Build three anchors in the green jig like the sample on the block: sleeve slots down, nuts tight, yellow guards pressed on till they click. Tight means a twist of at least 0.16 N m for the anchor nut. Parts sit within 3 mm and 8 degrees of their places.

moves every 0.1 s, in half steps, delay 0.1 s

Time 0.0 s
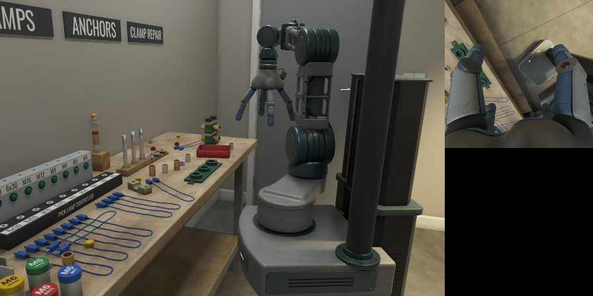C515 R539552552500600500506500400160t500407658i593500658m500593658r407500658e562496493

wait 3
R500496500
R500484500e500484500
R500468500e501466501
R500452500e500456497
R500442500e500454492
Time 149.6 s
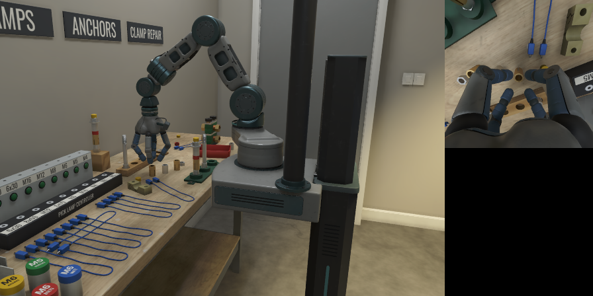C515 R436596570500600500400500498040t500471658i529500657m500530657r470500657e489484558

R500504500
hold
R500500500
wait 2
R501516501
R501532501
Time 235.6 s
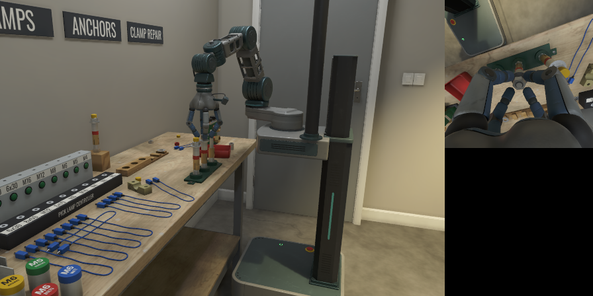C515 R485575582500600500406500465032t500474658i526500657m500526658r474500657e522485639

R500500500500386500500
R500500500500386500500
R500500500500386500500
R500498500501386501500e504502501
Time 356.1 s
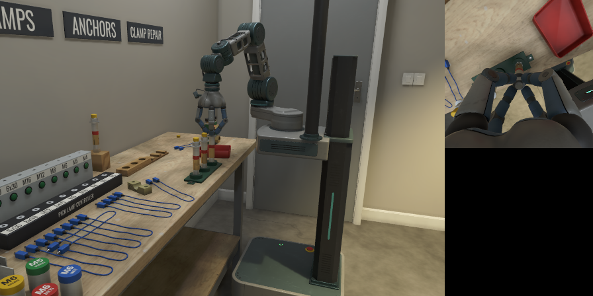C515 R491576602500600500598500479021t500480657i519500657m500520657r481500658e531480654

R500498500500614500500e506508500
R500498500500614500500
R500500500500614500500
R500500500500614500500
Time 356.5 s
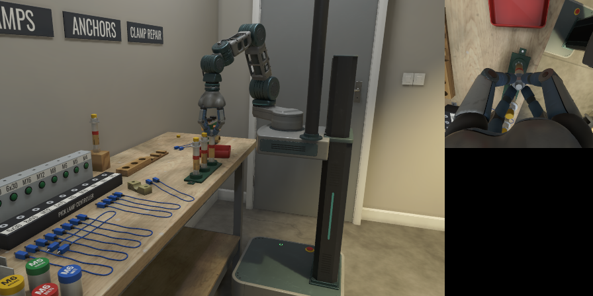C515 R491576602500600500551500414021t500481657i519500657m500520657r481500658e532481654

R500498500499614499500
R500500500499614499500
R499500501500614500500
R500498500500614500500e506508500
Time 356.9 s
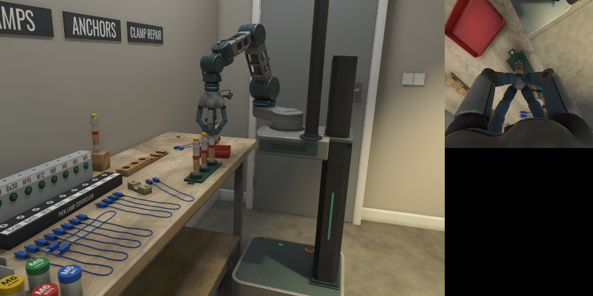C515 R491576602500600500472500404021t500481657i519500657m500520657r481500658e532481654

R500500500500612500500
R501500501500612500500
R500500500500614500500
R500500500499614499500
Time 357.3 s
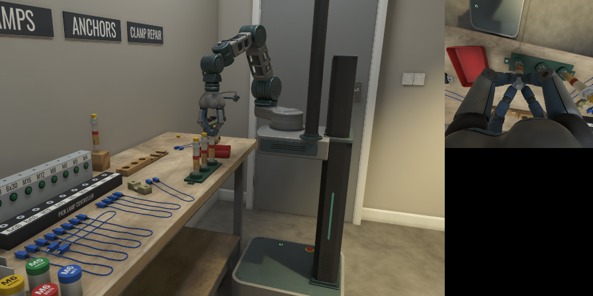C515 R491576602500600501411500455021t500481657i519500657m500520657r481500658e533483654

R499500501497614500500
R499498501500614500500e507508501
R500498500500614500500
R500500500500614500500
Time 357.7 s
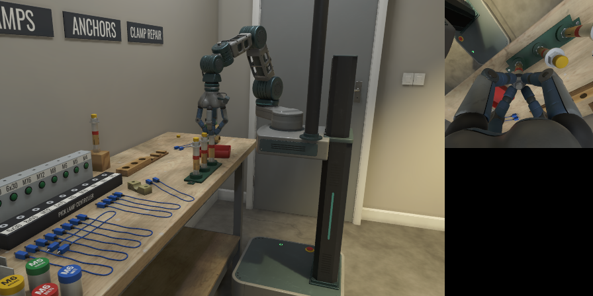C515 R491576602500600500406500535021t500481657i519500657m500520657r481500658e534484654

R500500500500614500500
R500500500500614500500
R500500500499614501500
R500500500499614501500
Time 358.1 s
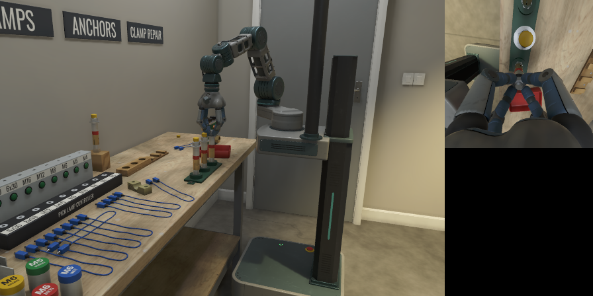C515 R491576602500600500462500592021t500481657i519500657m500520657r481500658e534484654

R500500500500614500500e508510500
R499498501500606500500t500506497i489500495m500489494r512500494
R501498501500568500500t500502499i496500498m500496498r504500498
R500500500500526500500t500499500i501500500m500501500r499500500
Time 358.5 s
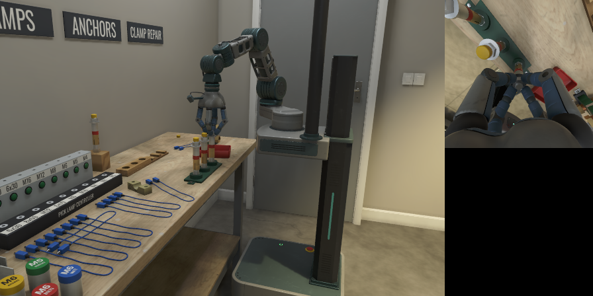C515 R491576603500600500530500595021t500480657i520500657m500521657r480500658e535486654

Rt500497500i503500500m500503500r497500500
R500500500500500500500t500496500i504500500m500504500r496500500
hold
hold
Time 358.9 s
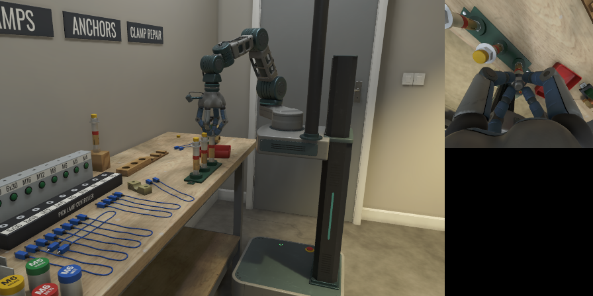C515 R491576602500600500532500595029t500476657i523500657m500524657r476500658e535486653

Rt500499500i502500500r498500500
R500500500500492500500t500499500m500501500
R500500500500454500500
R500498500500412500500i501500500
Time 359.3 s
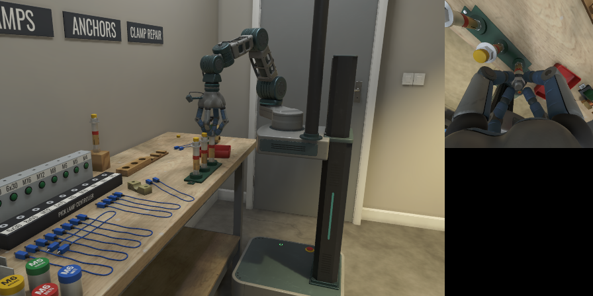C515 R491576602500600500520500598031t500475657i525500657m500525657r475500658e535485654

R500500500500392500500
R500500500500388500500
R500500500500386500500
R499498501500386500500e500502500
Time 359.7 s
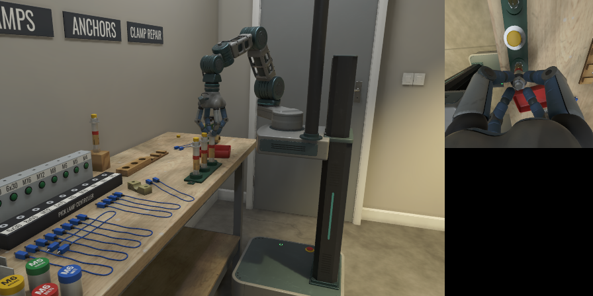C515 R491576602500600500443500582032t500475657i526500657m500526657r475500658e534484654

R500500500500386500500
R501500501500386500500t500499500
R500500500500386500500
R500500500500386500500
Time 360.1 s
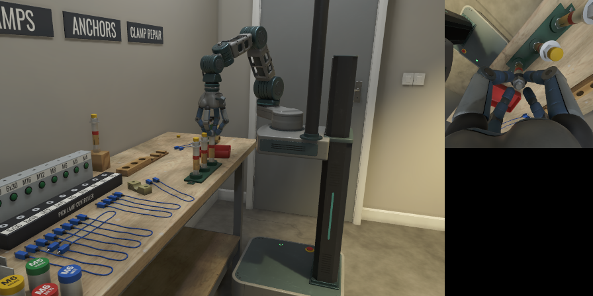C515 R491576603500600500401500514032t500474657i526500657m500526657r475500658e534483654

R500500500500386500500
R500500500500386500500
R500500500500386500500
R500500500501388501500
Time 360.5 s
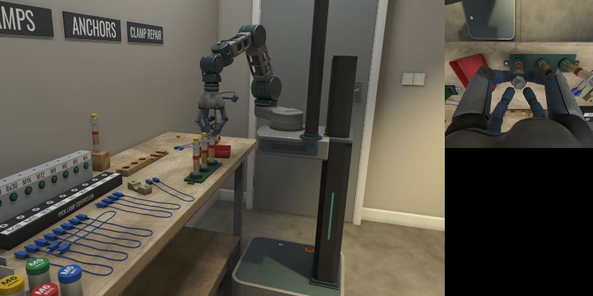C515 R491576603500600500423500437033t500474657i526500657m500526657r475500658e532482654

R500500500501388501500e501500499
R500498500500386500500
R501498501500386500500
R500500500500386500500
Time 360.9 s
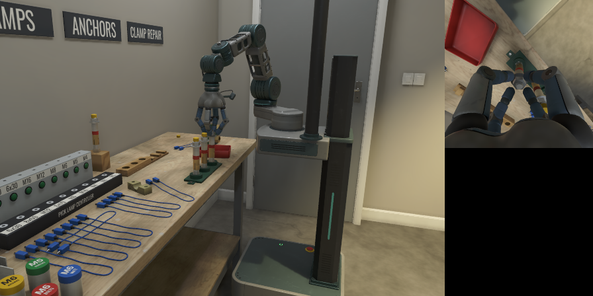C515 R491576603500600500493500400033t500474657i526500657m500526657r474500658e532482654

R499500499501386501500
R500500500501386501500
R500500500500388500500
R500500500500388500500e500502500
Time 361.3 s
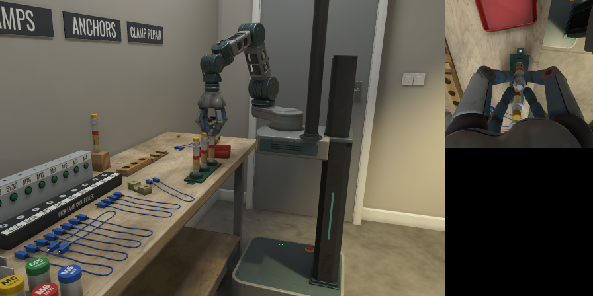C515 R491576602500600500569500427033t500474657i526500657m500526657r474500658e531480654

R500500500500386500500
R501500501500386500500
R500500500500386500500
R500500500500386500500
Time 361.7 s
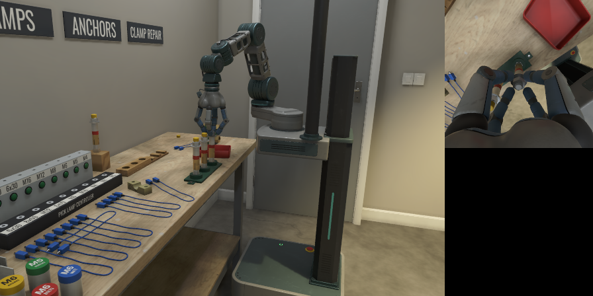C515 R491576603500600500600500501033t500474657i526500657m500526657r474500658e531480654

R500500500500386500500
R500500500500394500500
R500500500499432501500
hold
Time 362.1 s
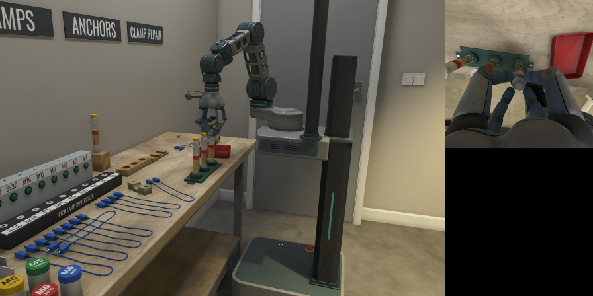C515 R491576602500600500576500565033t500474657i526500657m500526657r474500658e531479654

R501500501500496500500
Rt500504500i496500500m500495500r506500499
hold
Ri496500500r506500500
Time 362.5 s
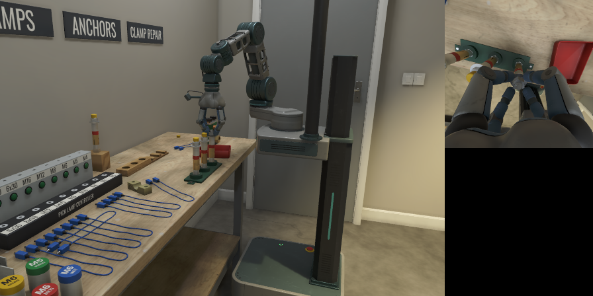C515 R491576603500600500575500566027t500477657i523500657m500523657r478500657e531479654

Rt500504500i495500500m500495500r499500500
Rt500504500i495500500m500495500r499500500
Ri501500500m500499500
Rt500501499i496500498m500496498r507500498
Rt500505497i491500495m500490495r513500495
R500500500t500508495i484500492m500484491r517500492
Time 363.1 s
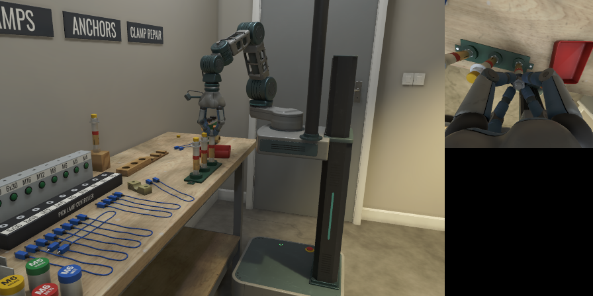C515 R491576603500600500575500566022t500479657i521500657m500520658r479500657e531479654

Rt500506497i489500495m500489494r510500495
Rt500505498
Ri490500496m500490495r510500496
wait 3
R500498500500546500500t500507497i488500494m500487494r513500494
R500498500500592500500t500511495i481500490m500480490r520500490e504504501
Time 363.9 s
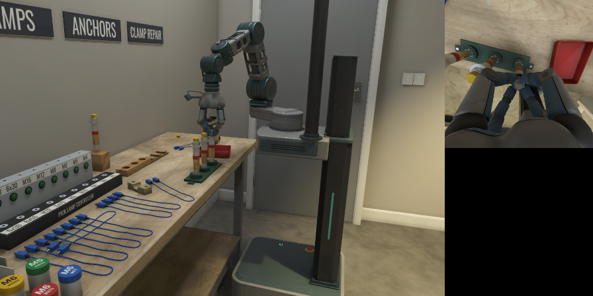C515 R491576603500600500577500564020t500480657i520500657m500519657r480500657e531479654

R500498500500612500500t500514493i477500487m500476487r524500487
R500498500500614500500t500516491i474500484m500473484r527500484
R500498500500614500500t500518490i471500482m501471481r529500482
R500498500500614500500t500518489i470500481m501470480r531500481e507508501
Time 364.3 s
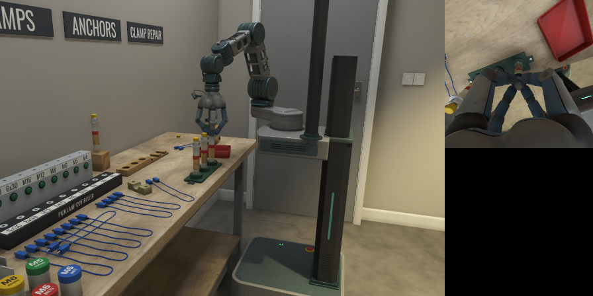C515 R491576602500600500599500490019t500481656i519500657m500519657r480500657e531480654

R500498500500614500500t500518490
R500498500500614500500m501470480
R497498500500614500500m501470480
R499498501500614500500
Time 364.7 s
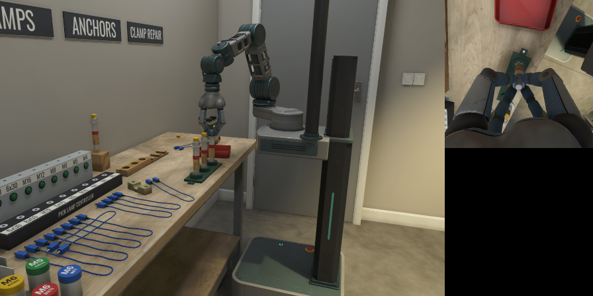C515 R491577602500600500560500420018t500481656i519500657m500518657r481500657e532481654

R501498501500614500500
R500498500500614500500
R500498500500614500500
R500498500500614500500e506508500
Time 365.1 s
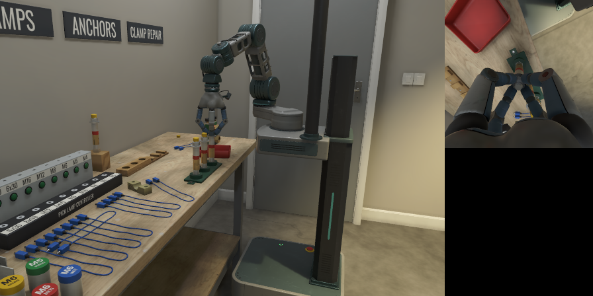C515 R491577602500600500482500402018t500481656i519500657m500518657r481500657e532481654

R501498501499614499500
R501498501499614499500
R500498500500612500500m501470480
R500498500500612500500m501470480
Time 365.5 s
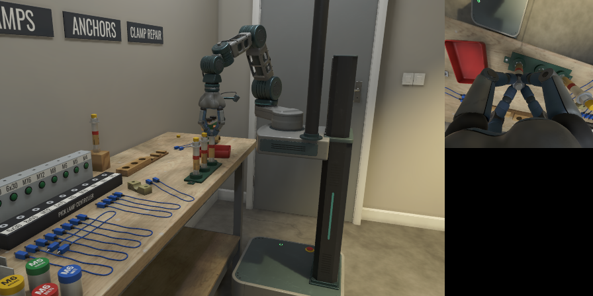C515 R491577602500600500416500446018t500481656i519500657m500518657r481500657e533483654

R500498500500614500500m501470480
R500498500500614500500m501470480
R500498500500614500500m502470480e507508501
R501498501500614500500m502470480
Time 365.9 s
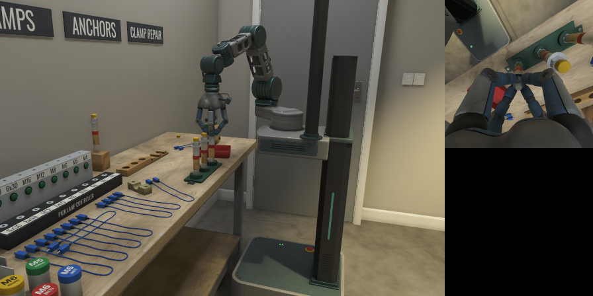C515 R491577602500600501403500525018t500481656i519500657m500518657r481500657e533484653

R501498501497614500500m502470480
R500498500499614501500m502470480r531500480
R500498500500614500500m502470480
R500498500500614500500m502470480
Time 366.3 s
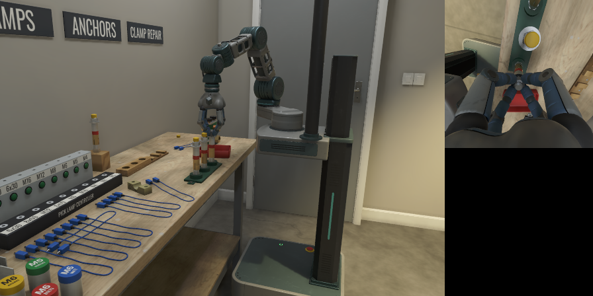C515 R491577603500600500453500588018t500481656i519500657m500518657r481500657e534484653

R500498500500614500500m502470480e507508501
R500498500500606500500t500513493i477500487m502476486r524500486
R500498500499568501500t500505498i492500496m501492496r508500496
R499498501499526501500t500499500i501500500m500501500r499500500
